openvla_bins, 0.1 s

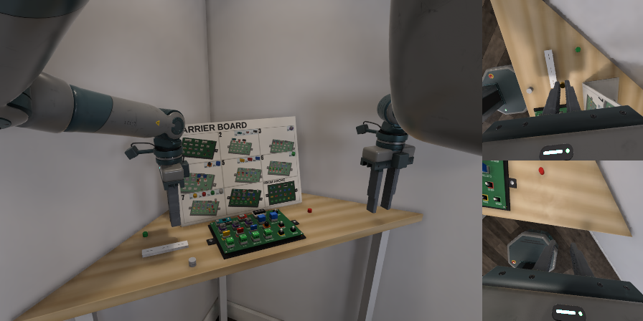R 372 122 723, 0 95 32, 93 -12 34, 40. L -177 158 718, 0 94 34, -36 -31 88, 13. Base. Camera 449, 0 -95 -32

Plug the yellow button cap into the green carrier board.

128 128 128 128 128 128 79 151 129 124 128 128 128 0 128 128 128
